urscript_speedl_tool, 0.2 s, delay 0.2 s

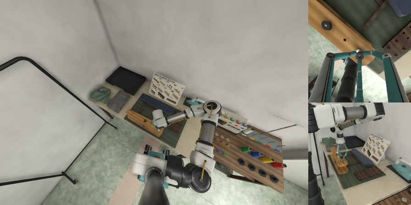R 27 1028 304, 0 100 -1, 95 0 -31, 21, tips 0 -16 199, 14 9 199, -16 9 199. Base. Camera 1991, 0 87 49, 100 0 0

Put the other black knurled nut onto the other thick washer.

speedl(in_tool([0.000, 0.001, 0.023, 0.00, 0.00, 0.00]), a=5)
rq_move(246)
set_thumb([0.000, 0.000, 0.000])
set_index([0.000, 0.000, 0.000])
set_middle([0.007, 0.004, -0.004])
set_base([0.000, 0.000, 0.00])
